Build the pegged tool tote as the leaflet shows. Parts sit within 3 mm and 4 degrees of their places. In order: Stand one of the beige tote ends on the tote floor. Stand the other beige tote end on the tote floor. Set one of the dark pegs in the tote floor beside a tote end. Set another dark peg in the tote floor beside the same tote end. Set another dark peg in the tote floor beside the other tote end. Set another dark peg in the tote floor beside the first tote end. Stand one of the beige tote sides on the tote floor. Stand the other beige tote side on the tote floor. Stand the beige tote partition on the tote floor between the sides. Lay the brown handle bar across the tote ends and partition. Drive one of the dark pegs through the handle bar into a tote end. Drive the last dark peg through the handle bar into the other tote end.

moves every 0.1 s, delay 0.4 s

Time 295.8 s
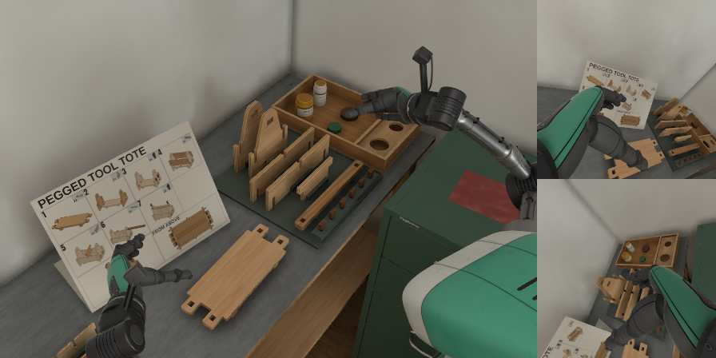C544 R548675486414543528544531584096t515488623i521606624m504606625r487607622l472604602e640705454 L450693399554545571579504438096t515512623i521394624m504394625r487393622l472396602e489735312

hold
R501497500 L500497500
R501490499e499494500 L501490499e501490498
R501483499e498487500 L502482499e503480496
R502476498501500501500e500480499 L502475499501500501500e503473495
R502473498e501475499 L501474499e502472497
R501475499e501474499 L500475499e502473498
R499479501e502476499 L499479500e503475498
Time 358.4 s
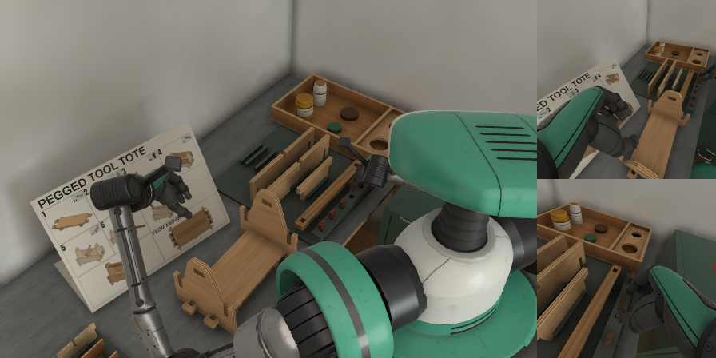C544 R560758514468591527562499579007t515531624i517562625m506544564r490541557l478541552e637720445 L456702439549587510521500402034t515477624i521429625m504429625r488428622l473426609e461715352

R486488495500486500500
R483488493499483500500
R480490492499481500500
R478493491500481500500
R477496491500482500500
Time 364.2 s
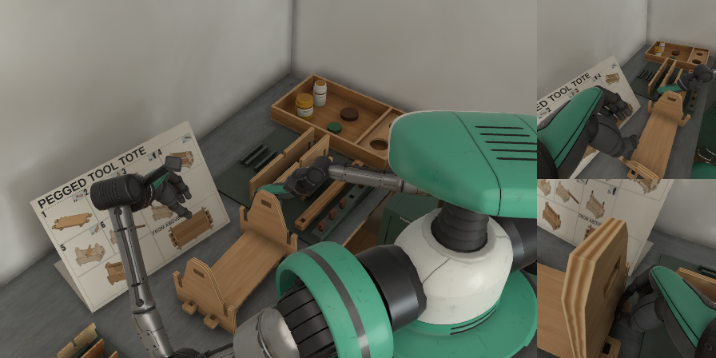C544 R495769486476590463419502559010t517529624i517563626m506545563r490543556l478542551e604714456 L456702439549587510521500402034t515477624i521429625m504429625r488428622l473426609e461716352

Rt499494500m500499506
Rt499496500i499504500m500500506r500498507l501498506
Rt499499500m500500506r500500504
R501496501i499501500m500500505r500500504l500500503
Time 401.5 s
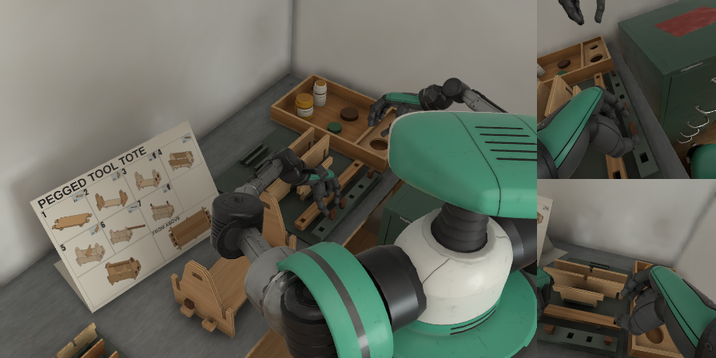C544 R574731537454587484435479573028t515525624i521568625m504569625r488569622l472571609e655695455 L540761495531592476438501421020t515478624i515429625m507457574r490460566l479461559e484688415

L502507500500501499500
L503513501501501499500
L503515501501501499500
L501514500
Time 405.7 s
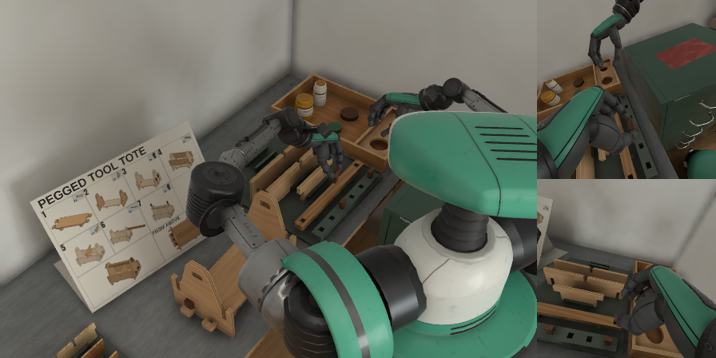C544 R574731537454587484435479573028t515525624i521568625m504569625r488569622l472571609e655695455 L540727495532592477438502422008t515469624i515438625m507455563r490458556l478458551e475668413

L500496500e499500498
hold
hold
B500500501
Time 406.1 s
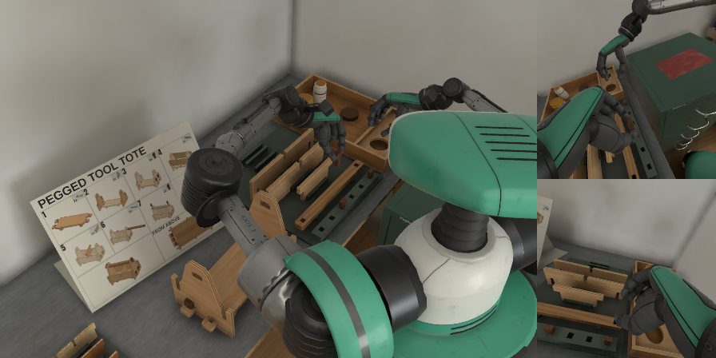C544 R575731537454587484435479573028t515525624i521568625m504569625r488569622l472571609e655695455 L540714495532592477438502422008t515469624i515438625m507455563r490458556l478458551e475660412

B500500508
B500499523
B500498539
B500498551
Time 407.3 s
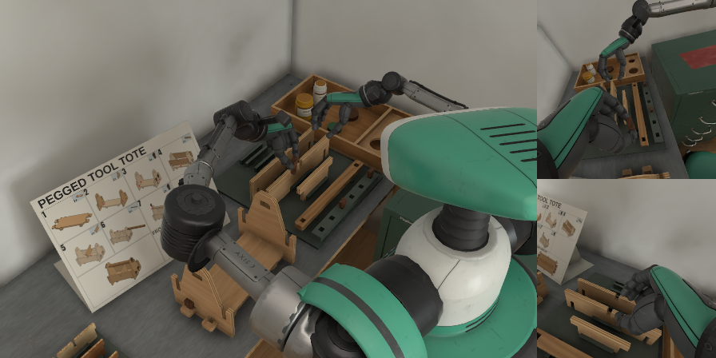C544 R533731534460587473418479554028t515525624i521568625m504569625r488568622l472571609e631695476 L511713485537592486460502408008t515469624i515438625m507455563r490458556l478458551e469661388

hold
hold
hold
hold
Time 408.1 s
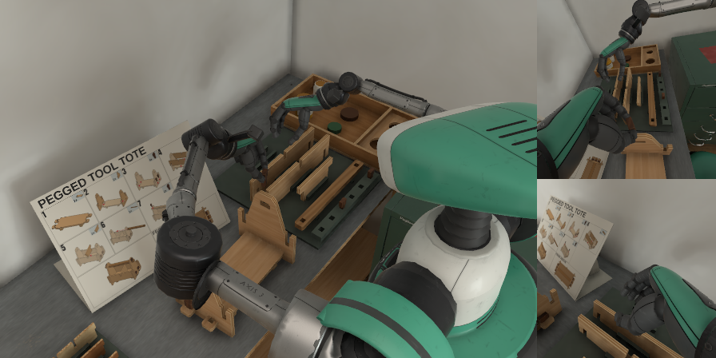C544 R510731528464587467411479541028t515525624i521568625m504569625r488568622l472571609e616695485 L496713476539592491474502404008t515469624i515438625m507455563r490458556l478458551e468661374

L501500500e499524499
Le500522498
Le502527501
Le503524501
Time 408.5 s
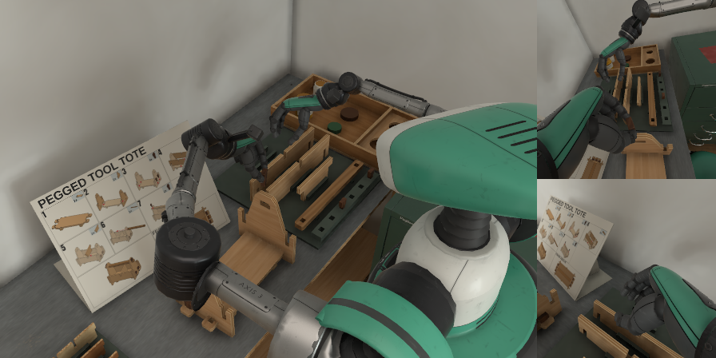C544 R510731528464587467411479541028t515525624i521568625m504569625r488568622l472571609e616695485 L496713476539592491474502404007t515469624i515437625m507455563r490457556l478458551e468663374

L501499501e505521502
hold
L500499500
hold
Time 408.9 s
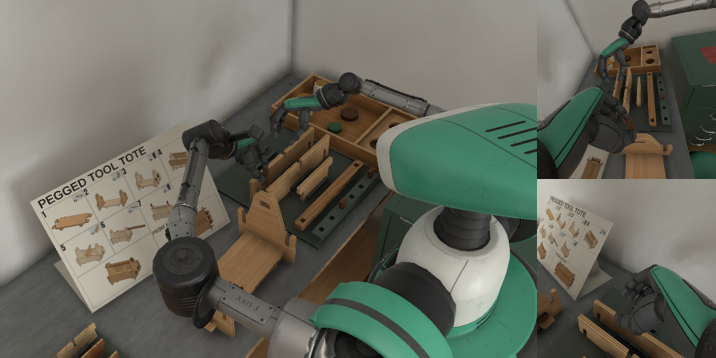C544 R510731528464587467411479541028t515525624i521568625m504569625r488568622l472571609e616695485 L496713476539592491474502403007t514468624i515437625m507455563r490457556l478458551e468673374

hold
hold
L497500492500498500500
L492500483500495500500
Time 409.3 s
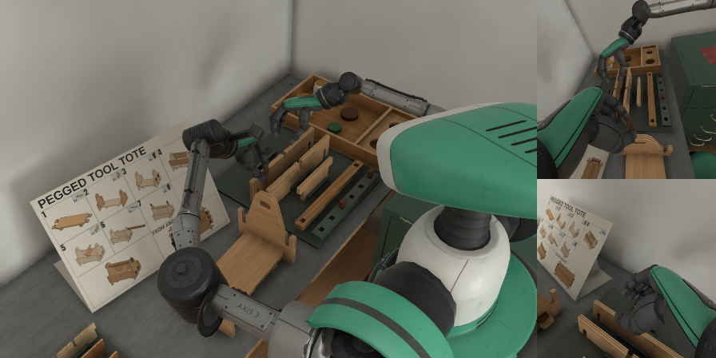C544 R510731528464587467411479541028t515525624i521568625m504569625r488568622l472571609e616695485 L496713476539592491474502403007t514468624i515437625m507455563r490457556l478458551e469679374

L487500473500491500500
L483499464500489500500
L480500458500487499500
L478500455500486499500
L478499454499485499500e489493444
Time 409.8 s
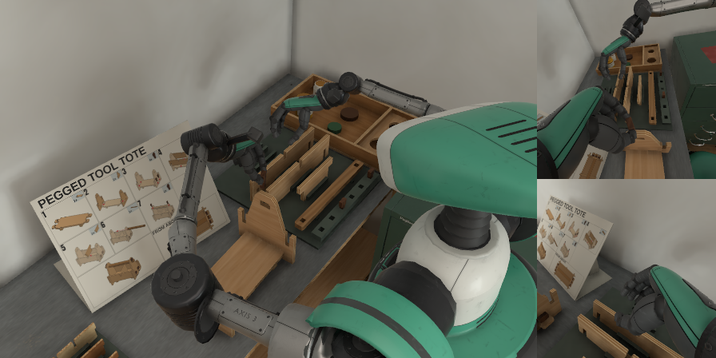C544 R510731528464587467411479541028t515525624i521568625m504569625r488568622l472571609e616695485 L494713473539592493478502403007t514468624i515437625m507455563r490457556l478458551e467679370

L478499454499485499500
L478500454499485499500
L478500454499485499500
L477500454499485499500
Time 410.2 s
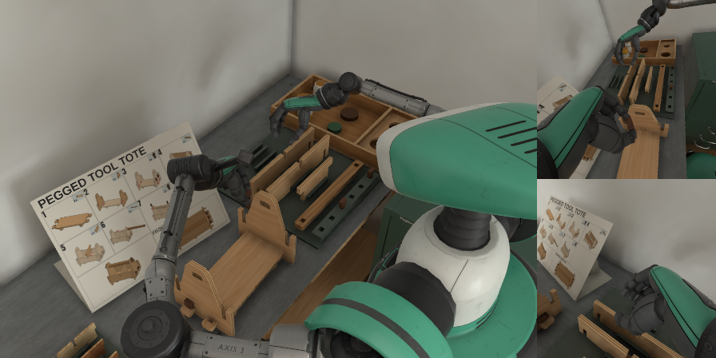C544 R510731528464587467411479541028t515525624i521568625m504569625r488568622l472571609e616695485 L485713456540592501497502400007t514468624i515437625m507455563r490457556l478458551e459680348

L477500454499485499500
L478501454498485499500
L479504456498485500500
L481511461499484500500
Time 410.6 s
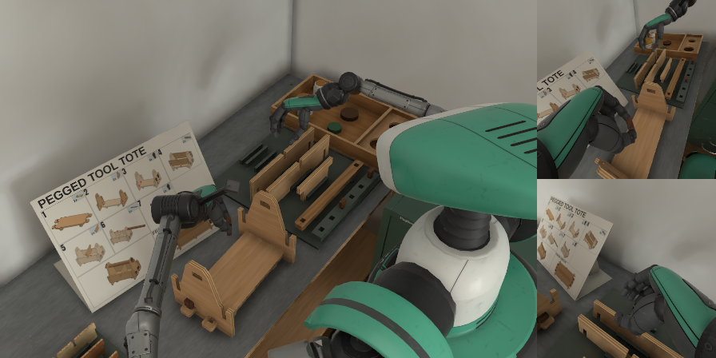C544 R510731528464587467411479541028t515525624i521568625m504569625r488568622l472571609e616695485 L475713436540591510521502402007t514468624i515437625m507455563r490457556l478458551e458677323

L485520468499483499500
L490530478499482499500t503479492
L495539487499483500500
L500545496499484500500
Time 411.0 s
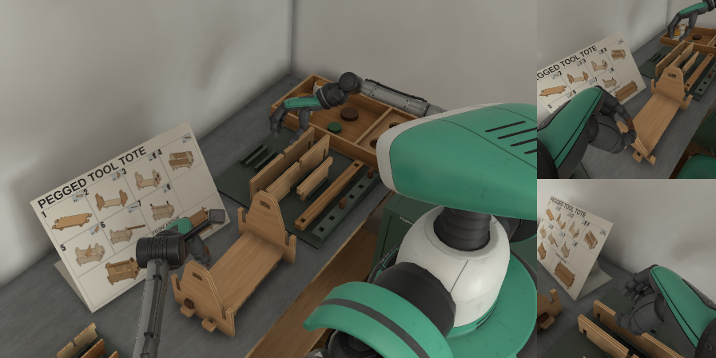C544 R510731528464587467411479541028t515525624i521568625m504569625r488568622l472571609e616695485 L465714417537591518543500410007t514468624i515437625m507455563r490457556l478458551e464674301

L502548502499484500500
L504547505499486500500e493514513
L505543506499488501500e493517515
L504537506500491501500e495518515
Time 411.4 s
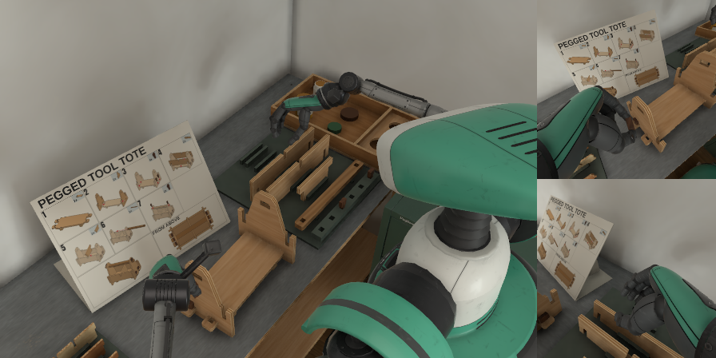C544 R510731528464587467411479541028t515525624i521568625m504569625r488568622l472571609e616695485 L459726407532591526565499424007t514468624i515437625m507455563r490457556l478458551e470673291

L505532506500494500500
L504524506
L504518505
L502510503
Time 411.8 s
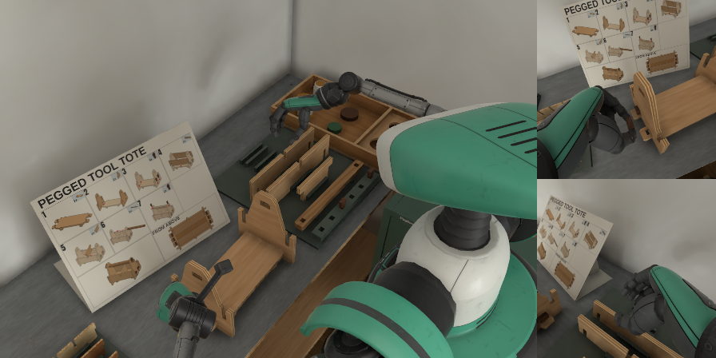C544 R510731528464587467411479541028t515525624i521568625m504569625r488568622l472571609e616695485 L460747408526592531579498439007t514468624i515437625m507455563r490457556l478458551e468679296

hold
hold
hold
hold
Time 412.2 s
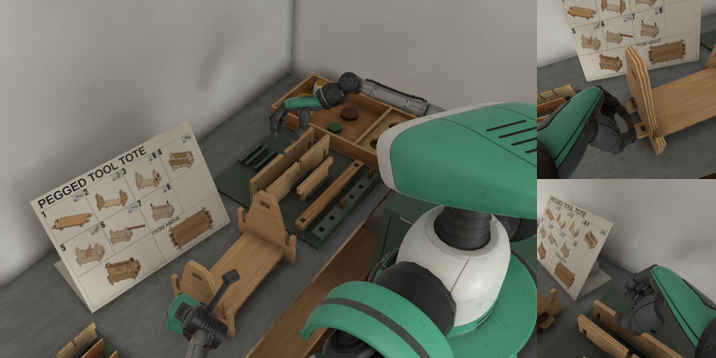C544 R510731528464587467411479541028t515525624i521568625m504569625r488568622l472571609e616695485 L462758411524591532582498443007t514468624i515437625m507455563r490457556l478458551e467685301

L501501503503500499500
L502503506506500497500
L502504508507500496500
L502504507506500497500
L502505505
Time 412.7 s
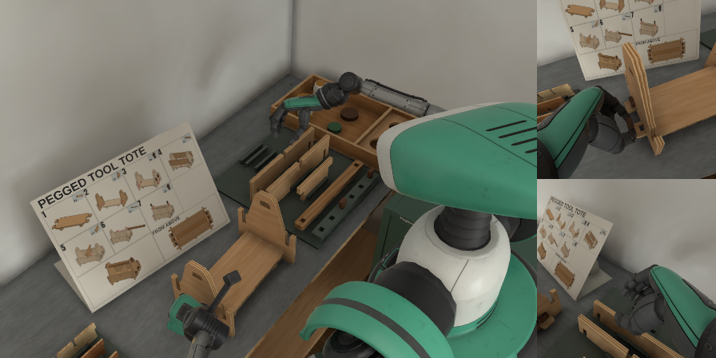C544 R510731528464587467411479541028t515525624i521568625m504569625r488568622l472571609e616695485 L462759412524591533583498444007t514468624i515437625m507455563r490457556l478458551e467686301

L502506504500500500500
L502506502499500501500
L501506501498500502500
hold
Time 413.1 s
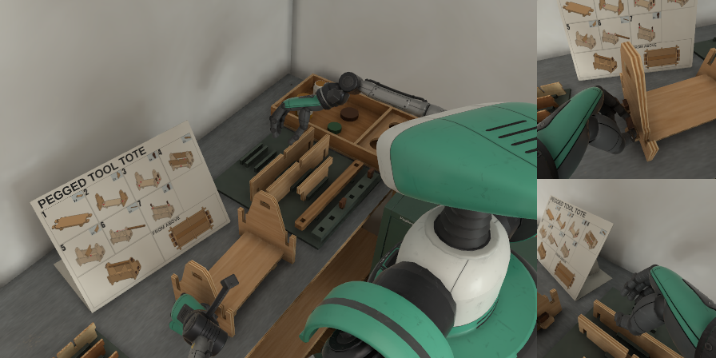C544 R510731528464587467411479541028t515525624i521568625m504569625r488568622l472571609e616695485 L463761415528587541582499443007t514468624i515437625m507455563r490457556l478458551e468688301

L500501500
hold
Lt504480493
hold
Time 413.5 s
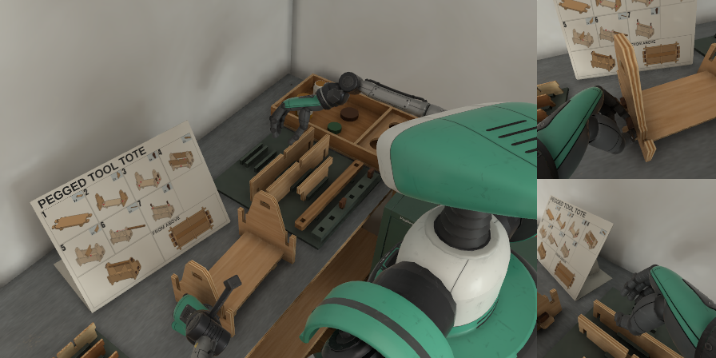C544 R510731528464587467411479541028t515525624i521568625m504569625r488568622l472571609e616695485 L464764416527588539582500443007t514468624i515437625m507455563r490457556l478458551e468690303

L501502501497500502500
L501505502494500504500
L501507502495500503500
L501509501497500502500
L502509501
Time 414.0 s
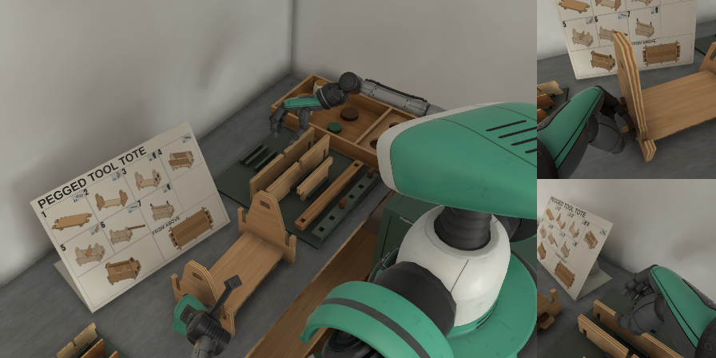C544 R510731528464587467411479541028t515525624i521568625m504569625r488568622l472571609e616695485 L464764416527588539582500443007t516468624i515437625m507455563r490457556l478458551e468690303

L501506501499500501500
L501503500
hold
hold
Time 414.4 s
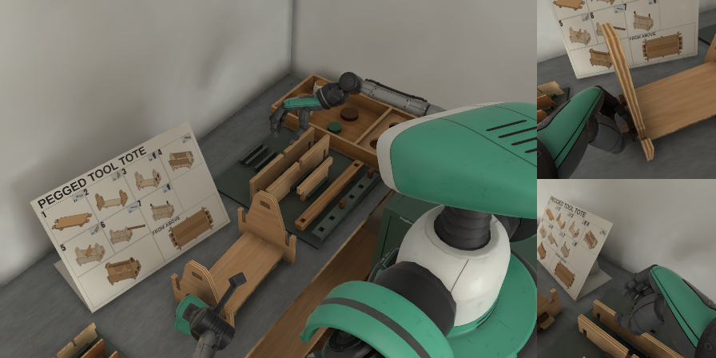C544 R510731528464587467411479541028t515525624i521568625m504569625r488568622l472571609e616695485 L464767416523592533582499443007t516468624i515437625m507455563r490457556l478458551e467692306

L500501500t501484495i503515495
Lt500495499i501505499
Lt500501500i500499500
Li499499500
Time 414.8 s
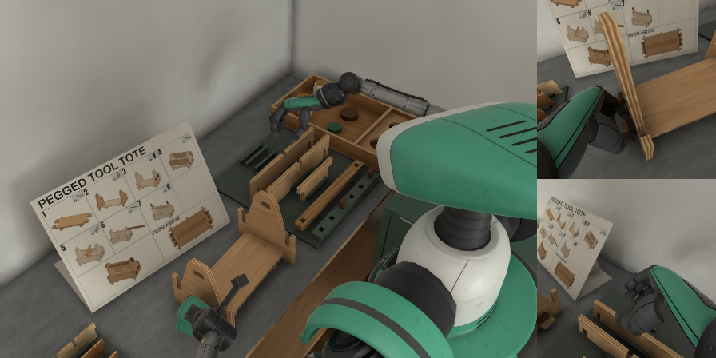C544 R510731528464587467411479541028t515525624i521568625m504569625r488568622l472571609e616695485 L464768416522592532583500443007t516468624i515437625m507455563r490457556l478458551e467693307

Lt501501500i500498500
Lt500502500i500498500
Lt500507500i500494500m500501502r500501501l500501501
Lt500508500m500501505r500500503
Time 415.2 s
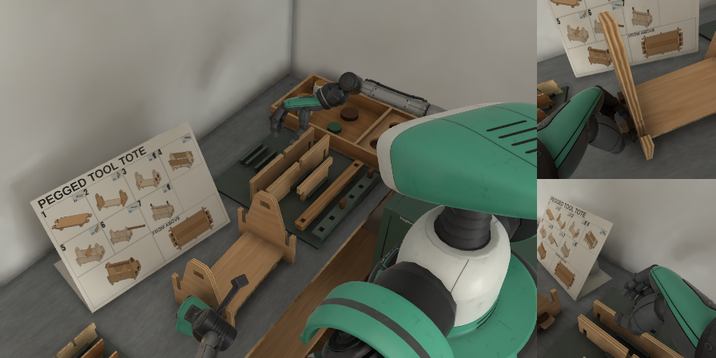C544 R510731528464587467411479541028t515525624i521568625m504569625r488568622l472571609e616695485 L464769416522592532583500443009t516470624i516436625m507455563r490457556l478458551e467693307

Lt500505500m500502507r500502506l501502505
Lm499501507r500501503l501501503
R500500501 L500498500m499500506r500503504l501501506
R500504505500502498500 L498493498m500500502r500502503
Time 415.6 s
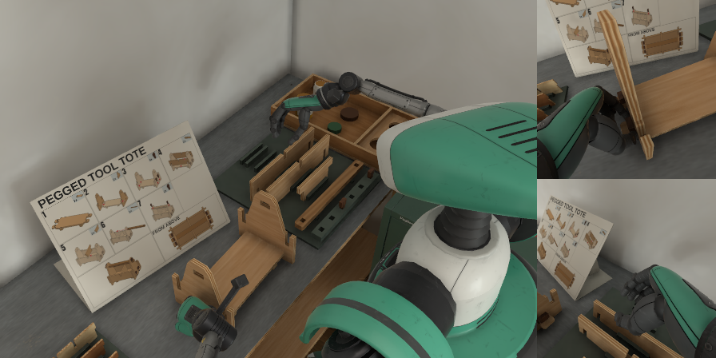C544 R510731528464587467411479541028t515525624i521568625m504569625r488568622l472571609e616695485 L464769416522592532583500444014t515473624i515433625m507455563r490457556l478458551e467694307

R500509510500505495500 L496486495m500500502r500501503l500501504
R501514516500508492500 L494480491r500500502
R501518520500510491500 L492475488l500500501
R501520522500511490500 L486471483501502499500m500499501r500499501
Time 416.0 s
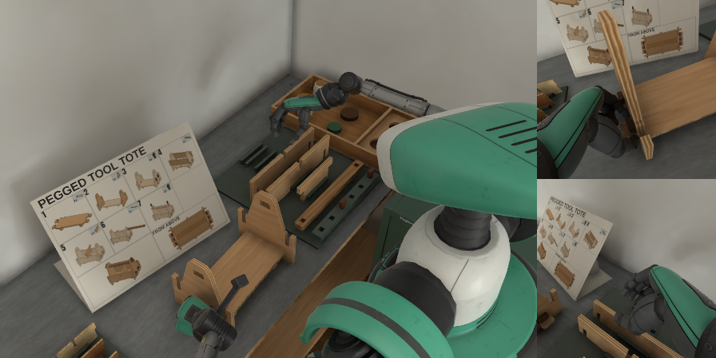C544 R510731528464587467411479541028t515525624i521568625m504569625r488568622l472571609e616695485 L464769416522592532582500443020t515478624i515429625m506457572r490459561l479460556e467694307

R501522522500510490500 L480470478501503499500r500499501
R500524518501508492500 L474473473502505498500
R500525512501506494500 L471476470503507497500
R500521506 L469477469503508498500
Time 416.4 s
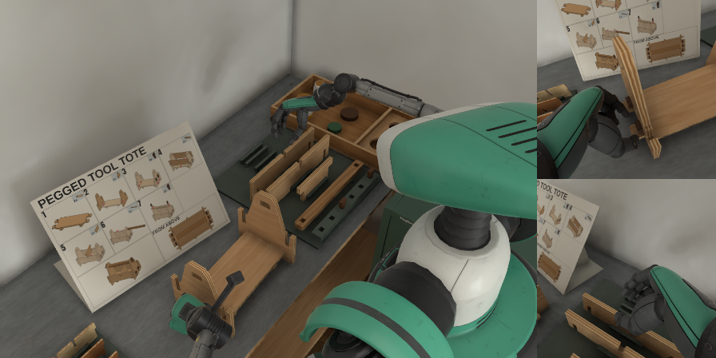C544 R511737535470591470415488551028t515525624i521568625m504569625r488568622l472571609e612695486 L462761413522592532583500444020t515478624i515429625m506457574r490461565l479461559e467688302

R500516502500502499500 L468477469503508498500
R501509501 L468477470503508498500
L469478471503508498500
R500500500 L473480474503507498500
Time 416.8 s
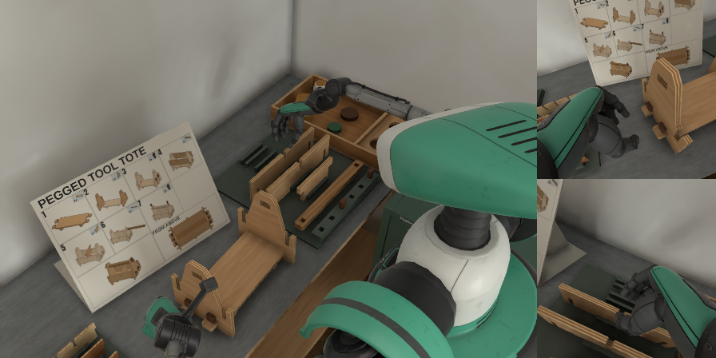C544 R512748543478594473421499561028t515525624i521568625m504569625r488568622l472571609e605696486 L451749402527591533578499438020t515478624i515429625m506456574r490460566l479461560e471677291

L477482477503506498500
L482485482502505498500
L487489487501504499500
L494495494
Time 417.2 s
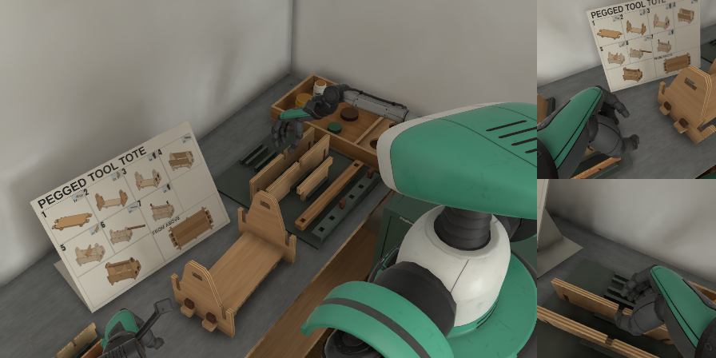C544 R512752543478594473422500562028t515525624i521568625m504569625r488568622l472571609e603697485 L438739388533589533570500429020t515478624i515429625m506456574r490460566l479461560e476670284

L499498498
hold
L500500500
R500501500
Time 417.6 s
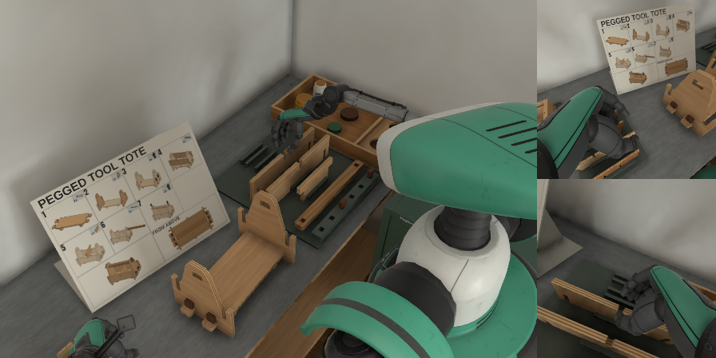C544 R512752543478594473422499562028t515525624i521568625m504569625r488568622l472571609e603697485 L430732380537587533565501424020t515478624i515429625m506456574r490460566l479461560e478668282

R500507500500499499500
R500514499
R500521499500500499500
R500526500
R500524500
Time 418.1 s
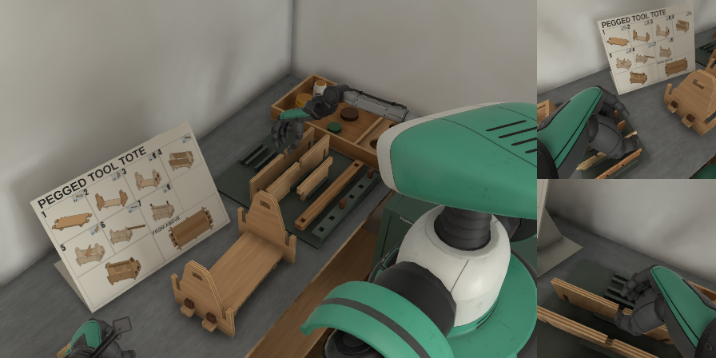C544 R512753543478594473422500562028t515525624i521568625m504569625r488568622l472571609e603697485 L429732380537587533564501424020t515478624i515429625m506456574r490460566l479461560e478668282

R500517500
R500509500501500500500
hold
hold
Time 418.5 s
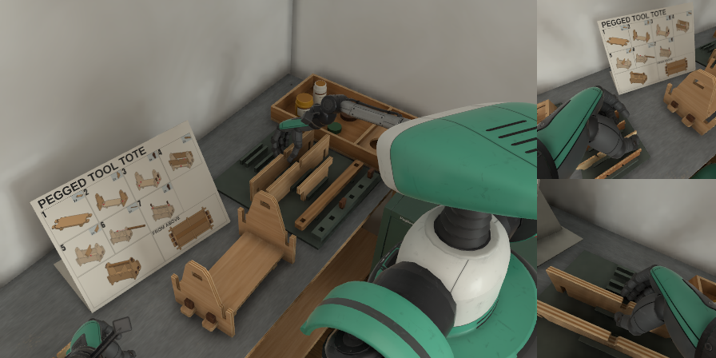C544 R512762543480594473421501562028t515525624i521568625m504569625r488568622l472571609e600700484 L429732380537587533564501424020t515478624i515429625m506456574r490460566l479461560e478668282

hold
Rt501507500i500496500m500495500
Rt500508500i501493499m500492497
Rt500508500i500493499m500492497
Rt501509500i500493499m500492497
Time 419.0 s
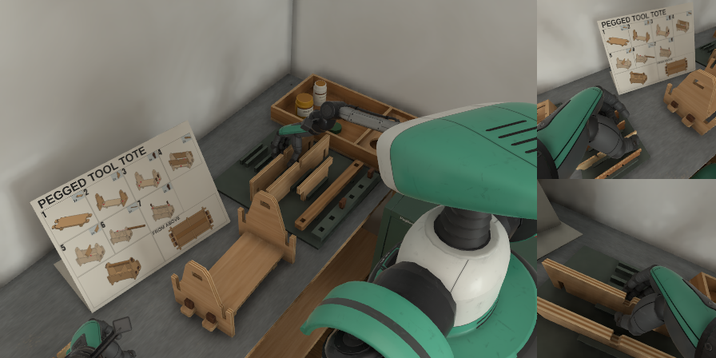C544 R512766543480594474421500562028t515525624i521568625m504569625r488568622l472571609e598702483 L429732380537587533564501424020t515478624i515429625m506456574r490460566l479461560e478668282

Rt501509499i499493498m500493498
Rt501508499i500493498m500494498
Rt501513497i499492497m500493497
Rt501516495
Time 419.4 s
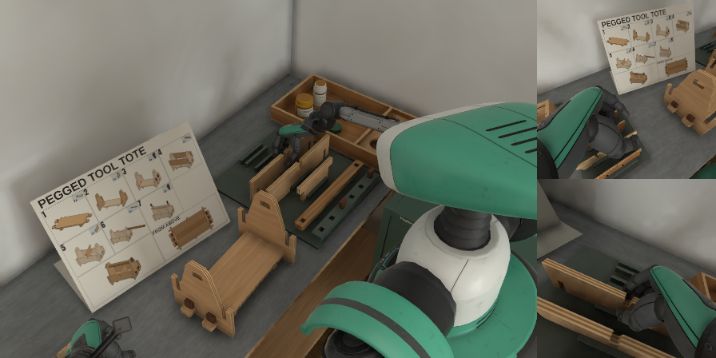C544 R512766543480594474421500562012t516534624i522561624m504560623r488568622l472571609e598702483 L429732380537587533564501424020t515478624i515429625m506456574r490460566l479461560e478668282

Rt501517495i499492497
Rt500517495
hold
Rt499517494i500491496
R501499500
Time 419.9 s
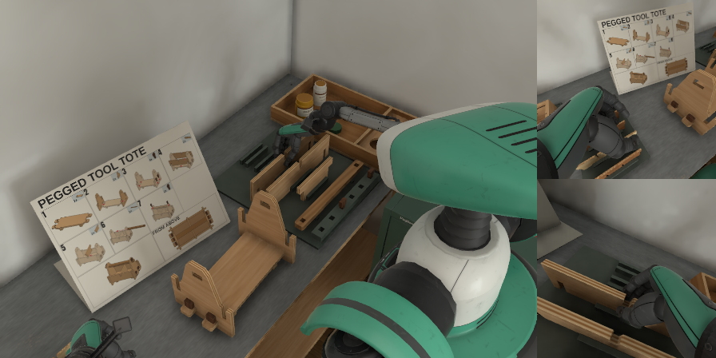C544 R512766543480594474421500562006t516536625i521557624m503558622r488568622l472571609e598702483 L429732380537587533564501424020t515478624i515429625m506456574r490460566l479461560e478668282

R500493500
R500486500
R500479500
R500477500
R500477500
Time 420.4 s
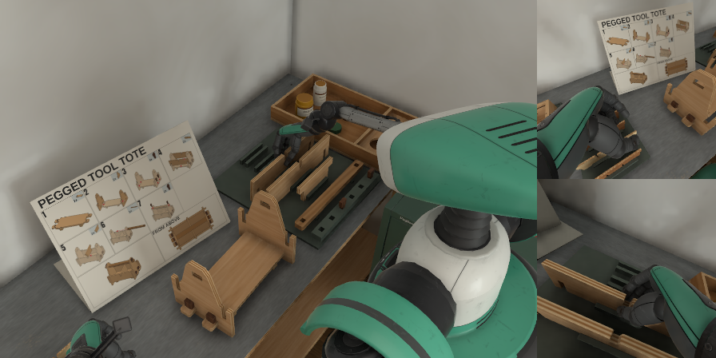C544 R512766543480594474421501562006t515537625i522557623m503558623r488568622l472571609e598702483 L429732380537587533564501424020t515478624i515429625m506456574r490460566l479461560e478668282

R500482500e506491505
R500490500
R500496500
L500499500
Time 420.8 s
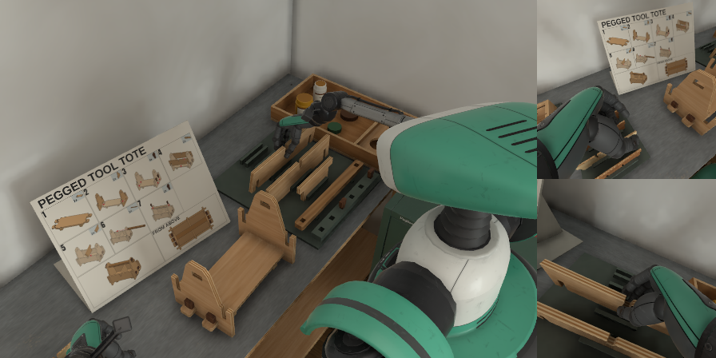C544 R512757543480594474421500562006t514537625i522557623m503558623r488568622l472571609e601700484 L429732380537587533564501424020t515478624i515429625m506456574r490460566l479461560e478668282

hold
R500499499
R497494493
R493487486
